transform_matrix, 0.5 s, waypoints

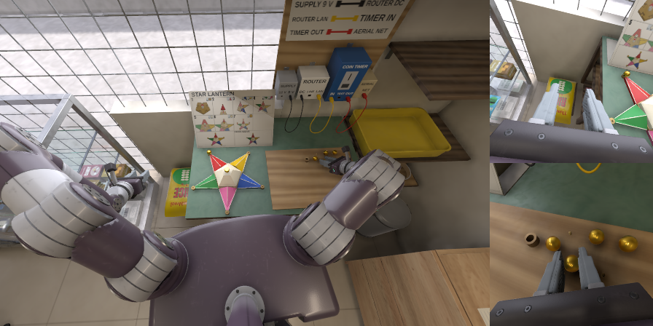R 447 -505 29, 71 26 -66, 35 -94 0, 25. L 418 343 201, 78 -7 -62, -9 -100 0, 40. Base. Camera 8 -12 886, 50 -8 -86, -16 -99 0
right matrix: 0.614 0.351 0.706 0.447 0.234 -0.936 0.262 -0.505 0.754 0.004 -0.657 0.029; gripper: 0.025
left matrix: 0.620 -0.091 0.779 0.418 -0.055 -0.996 -0.073 0.343 0.782 0.003 -0.623 0.201; gripper: 0.040
base: 0.000 0.000 0.000

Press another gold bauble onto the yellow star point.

right matrix: 0.610 0.357 0.707 0.448 0.241 -0.934 0.263 -0.504 0.754 0.010 -0.656 0.034; gripper: 0.018
left matrix: 0.621 -0.091 0.779 0.418 -0.055 -0.996 -0.073 0.344 0.782 0.003 -0.623 0.201
base: 0.000 0.000 0.001
